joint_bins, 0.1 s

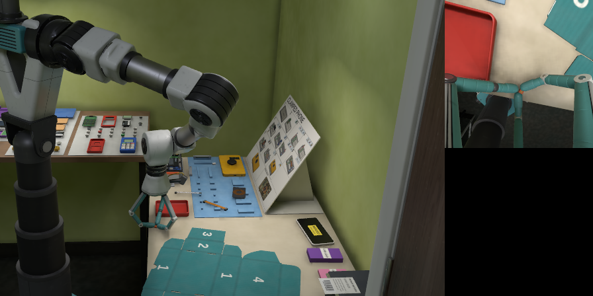R joints 28 84 -81 128 -133 56 35, 175 -323 778, 0 1 -100, -92 -40 0, 6, tips 0 -8 166, 10 4 167, -9 4 167. Torso joints 461. Base. Camera -912 -1261 1677, 77 50 -39, 56 -82 4

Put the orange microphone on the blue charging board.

130 129 130 130 132 131 131 4 128 128 128 128 128 128 128 128 128 128 128 128 128
